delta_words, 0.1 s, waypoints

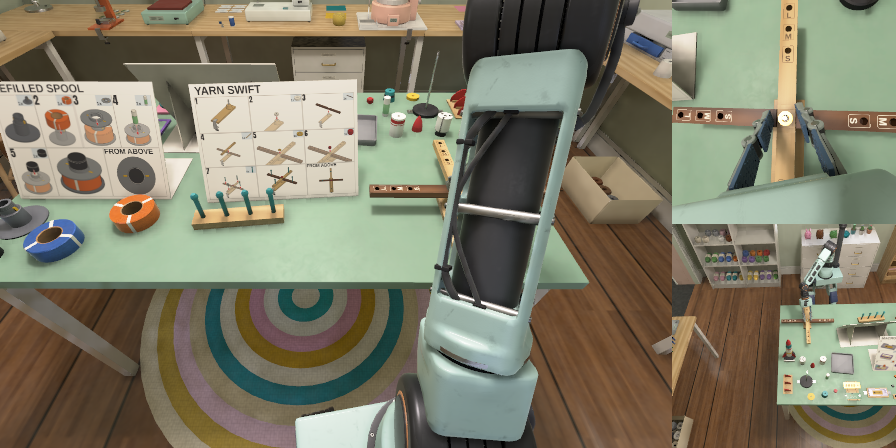R 317 504 607, -13 88 45, 96 0 26, 41. Base. Camera 597, 0 74 68, 100 0 0

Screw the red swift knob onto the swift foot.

R left 3 up 18 near 2 B500500500
